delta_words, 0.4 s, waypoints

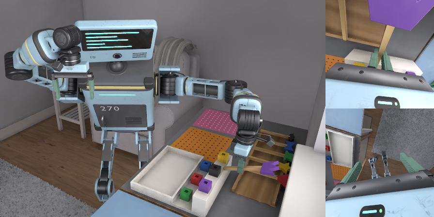R -310 401 959, 0 100 0, -100 0 -1, 110. L 303 661 886, 1 100 0, -48 1 -88, 11. Base. Camera 774, 1 42 91, 100 -1 0

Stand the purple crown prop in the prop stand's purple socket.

R left 1 tipaway 0 L left 56 up 44 near 5 tipnear 8 tipright 15 close 11 B500500500
